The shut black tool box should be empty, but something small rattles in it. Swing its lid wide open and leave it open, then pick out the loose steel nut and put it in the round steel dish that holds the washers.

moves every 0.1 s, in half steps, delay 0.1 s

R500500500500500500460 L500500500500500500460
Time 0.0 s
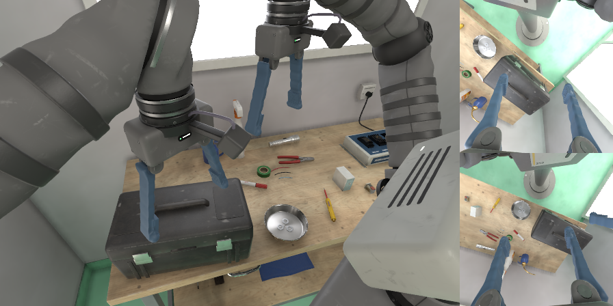C538 R522558352500600501431500428124e590530383 L482574310500600500430500428124e439543247

R487510507500510502460 L492516502505486495460
R469528516501526504460 L480540504512464489460
R439552532502552508500 L466572504520434478500
R415574545502580512460 L455596509528406466500
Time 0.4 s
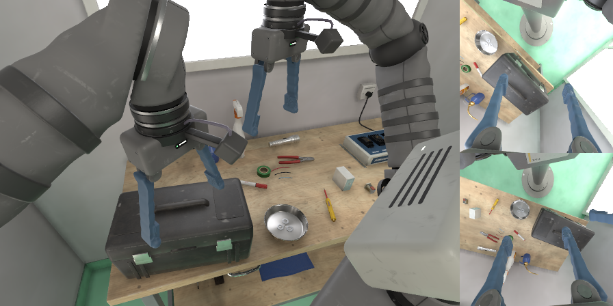C538 R517562355498600501422499437087e587533385 L480579311504600506443507418108e434549244

R400588552501602516460 L453610509530388454460
R393594555500616520460 L455612511527378442460
R393596555496624523460e439578553 L459608510522378433500
R396594555493626526460e442584550 L463604511516380424500
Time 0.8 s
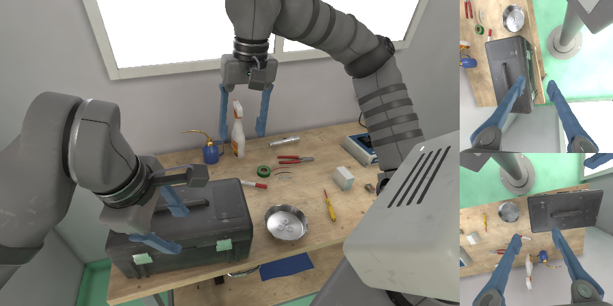C538 R501576364490599505401490493046e577543393 L472597312521593530509529405045e423575228

R400594554489626527460 L466602513510386415500
R402592553485626529469 L470602514505390407500
R404594553483626530500 L472600514499396402500
R405596555480624532500 L474600515496402395500
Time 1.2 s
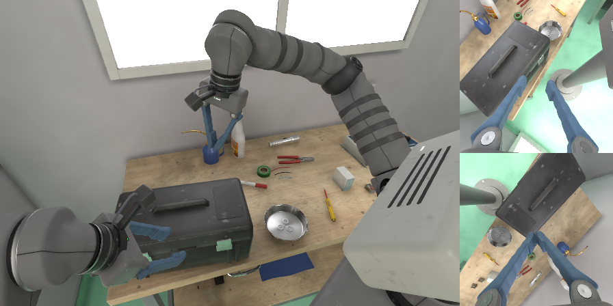C538 R484592373479597509423478560000e569557400 L467614315538576552573510432045e426595205

R405600555478624533500e453604531 L479602516491412390500
R403604557474622534500 L479606518488418384500
R403610557472616534500 L484612521485428379500
R405614559472610534500 L486620523482436375500
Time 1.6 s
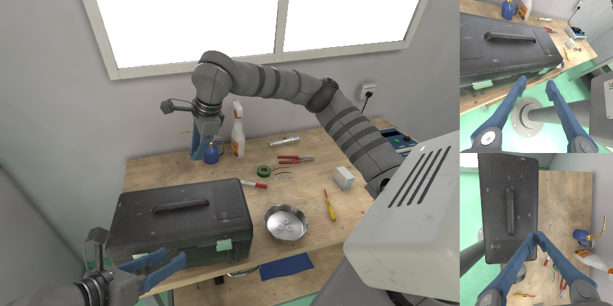C538 R469608382469594513482481597000e561574405 L465631318551551569584453473045e435602189

R415610557477588527500 L491624526482448385500
R426602551483560519500 L497622527481460404500
R443586542490532512500 L503606524487474433500
R459566530 L508584519
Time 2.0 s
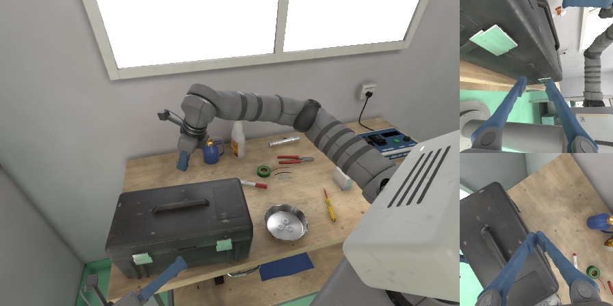C538 R456625390464592516523492597000e555589406 L464650322556526578547412496045e434608191

R475544519 L507556513e486518523
L507530507
hold
hold
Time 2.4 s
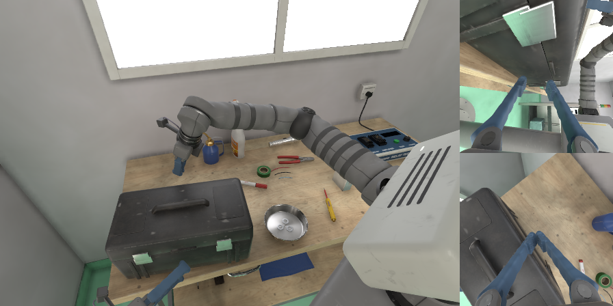C538 R453631393463591516525493596000e554593406 L465657323555524580541409499045e432611194

hold
R500500502
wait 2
R500510500 L499502504
R500524500 L498506513
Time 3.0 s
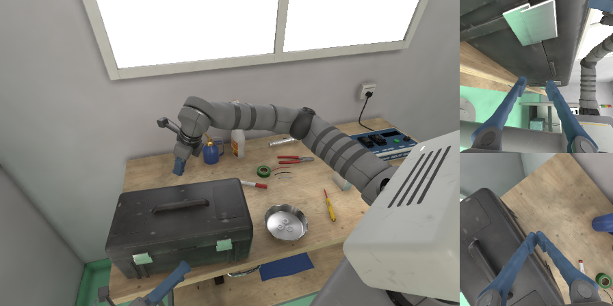C538 R453631393463591516525493596000e554593406 L465657323555524580542409499045e432610194

R502538498 L496510519
R501546496 L497510525
R502544491e500534502 L497510527
R502538487 L495506527
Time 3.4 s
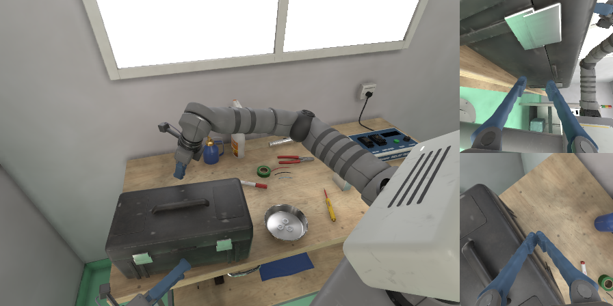C538 R453636393463591516525493596000e555598406 L465659327556524580542409499045e430612197

R503528485 L495504525
R502518481 L495502525
R504514481 L495500525
R504512481 L495500525
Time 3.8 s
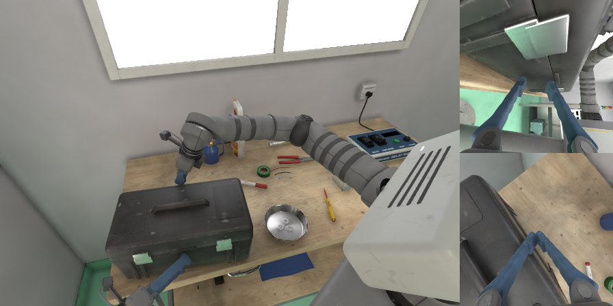C538 R453641390462591517526493596000e555600406 L464660331556524580542409499045e428614201

R504512479 L495500525500498500500
hold
hold
hold
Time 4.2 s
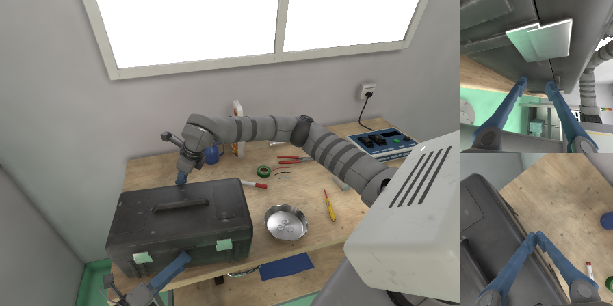C538 R454641390462591517526493596000e555601406 L464660332555525579541409501044e428614201

L498500519504500501540
L496498519504500501540
R502512477 L494498520504502501540
L492498520507502503540
R501512475 L486502521507500503540
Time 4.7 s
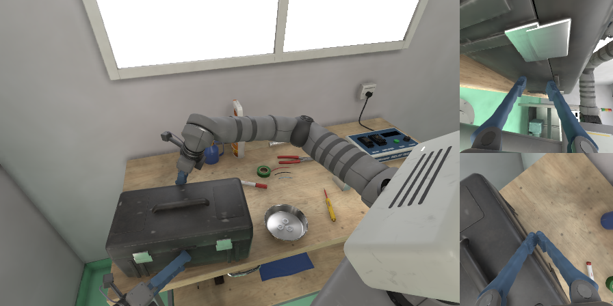C538 R454641391462591516526494596000e555601406 L464659332555526579541409501055e428614202

L488496521509500502540
L489492518511500502540
L493490518509500502540
L496488519508500500540
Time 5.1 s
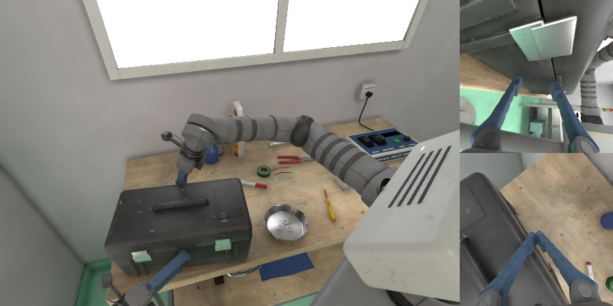C538 R454641391462591516526494596000e555601407 L462660332555526580541409501069e428614202

L496492519509502502539
R501514471502498498500 L494498520
R501516471 L496498519509502502500
hold
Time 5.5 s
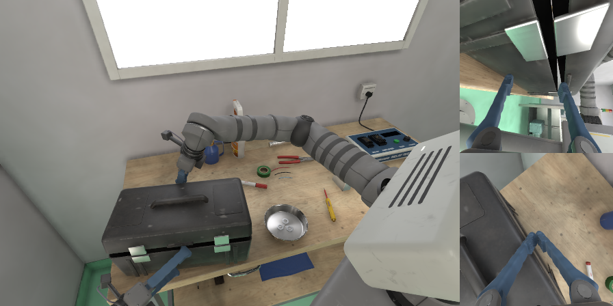C538 R454640391462591516526494596000e555601407 L462659332555526580541409501106e428613201

R499514476 L499494515502502502500
R499508482 L500488508492502500500
R498502488 L503484504483502497500
R497496494 L504482499481502496500
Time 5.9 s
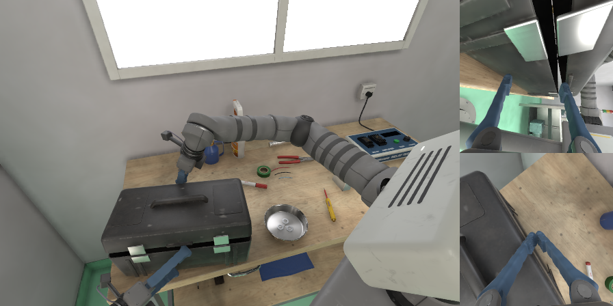C538 R454641391462591516526494596000e555601407 L462659331554528579541409504109e428613201

R503460493 L506476497472500493500
R510400486 L503468495466500492500
R534344473500502502500 L503452495458498492500
R561316470503506504500 L501438496456498492500
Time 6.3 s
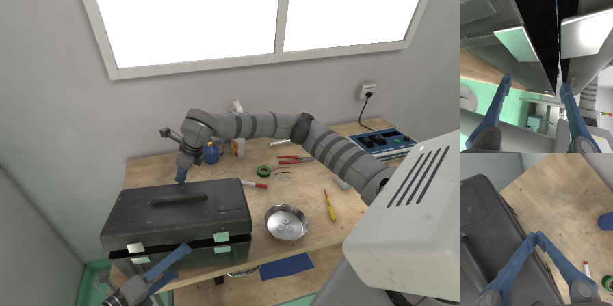C538 R454632390463591516525493596000e555592406 L463655330557537573538409516111e427607202

R597324463505512505500e554392506 L500420500454498493500
R630344455506520511500 L498400511452498493500
R652376452509524515500 L493384528454498493500e473432570
R661408457509526515500 L489376549460498493500
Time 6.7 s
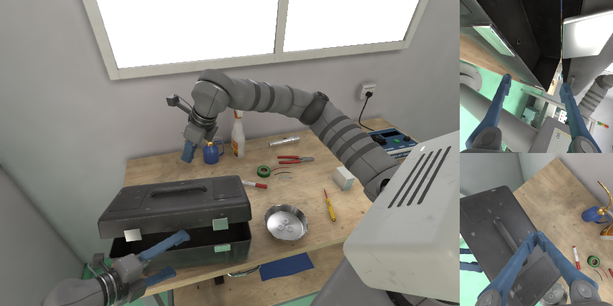C538 R470604384460589522533492594000e566576408 L463642330559552562534414539111e424599208

R651438461509522513500 L486378566466500494500
R630462469506518509500 L485386580471500495500
R594486482503512506500 L484402589475500495500
R553512500 L484418589479498496500
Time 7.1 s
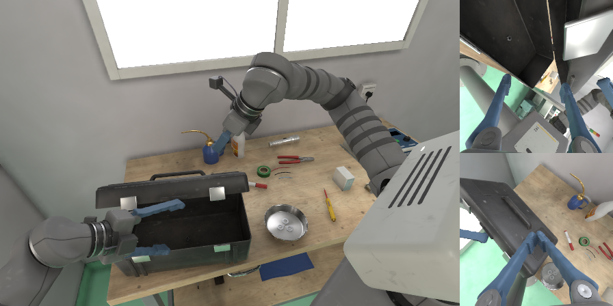C538 R492594378456584530543490590000e578571409 L461625339560560553533421552112e421590221

R520524521 L485438582481498496500
R500526541 L488454574485498497500
R493516558 L489464569487498496500
R489504569 L490472565487500498500e510464584
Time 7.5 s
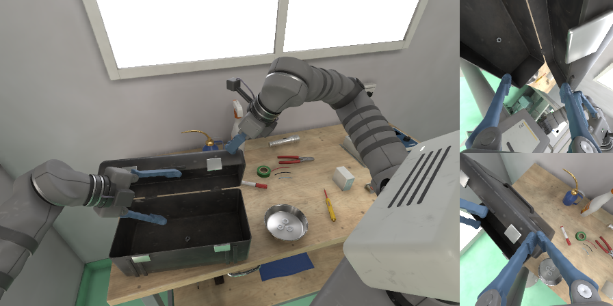C538 R498597381456584532546490588000e585573411 L459613354561565545530428562111e420581243

R487504578 L489478561489500498500
R484506587 L489484551492498500500
R481508591 L494500534489496504500
R481514593e518532511 L500520512482492512500
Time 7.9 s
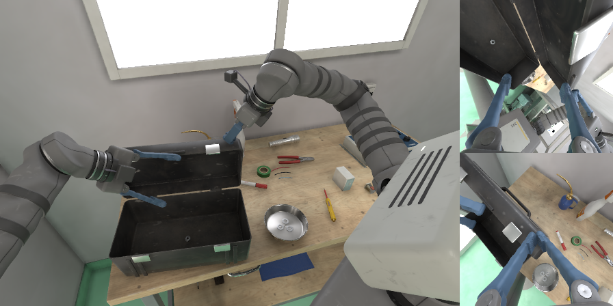C538 R496595393456584532546491588000e590575413 L457609363562567541530431566112e422576254

R481516589 L506542497468486524500
R483520579 L511562484454480537500
R484518564 L512570479446474547500
R487516549 L512574477443468554500
